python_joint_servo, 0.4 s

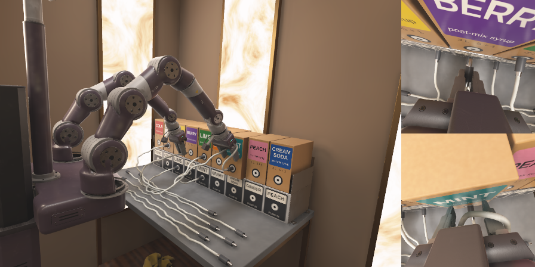R joints 3 25 12 94 11 14 -14, 605 -208 225, 58 1 -81, 3 -100 0, 56. L joints -10 31 16 85 -11 25 19, 592 114 175, 42 1 -91, 1 -100 0, 16. Torso joints 666. Base. Camera -192 -848 488, 68 72 -16, 73 -68 5
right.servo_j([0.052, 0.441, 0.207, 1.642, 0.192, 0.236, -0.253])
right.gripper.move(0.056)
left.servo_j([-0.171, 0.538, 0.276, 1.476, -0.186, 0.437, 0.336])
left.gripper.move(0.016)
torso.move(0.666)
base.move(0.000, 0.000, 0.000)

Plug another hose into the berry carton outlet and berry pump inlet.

right.servo_j([0.043, 0.484, 0.192, 1.597, 0.143, 0.211, -0.182])
left.servo_j([-0.171, 0.543, 0.274, 1.471, -0.185, 0.440, 0.336])
left.gripper.move(0.000)
